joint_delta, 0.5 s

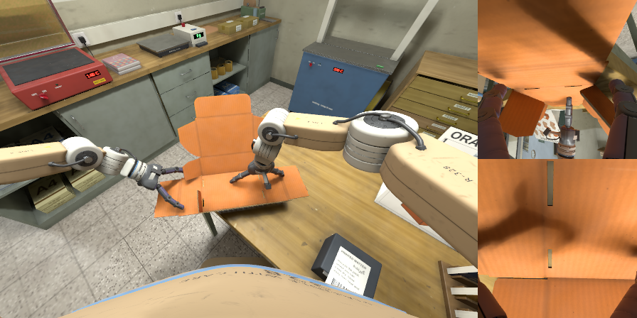R joints 78 0 -100 64 -70 -14 54, 438 -72 856, 14 3 -99, -15 99 1, 126, tips 0 -102 126, 0 102 128. L joints 74 51 -107 88 -31 26 -47, 387 205 885, 2 -71 -70, 100 3 -1, 126, tips 0 75 146, 0 -74 146. Torso joints 569. Base. Head 0 52. Camera 90 3 1432, 62 0 -79, 0 -100 0

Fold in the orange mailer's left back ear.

R489495490486512498489500t500506505i500490507 L507489493490490505487500t500502499i500497499 B500500500
